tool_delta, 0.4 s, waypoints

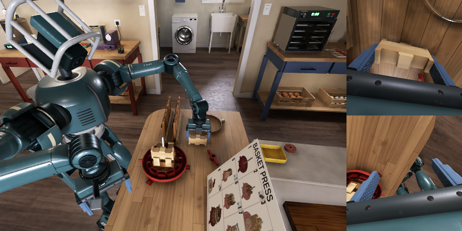R -196 500 261, 1 100 0, -83 1 -55, 106. L 118 678 680, 0 100 0, 99 0 -12, 95. Base. Camera 1504, -1 61 80, 100 2 0

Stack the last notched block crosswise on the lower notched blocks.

R500500500 L487482456500500500487 B500500500
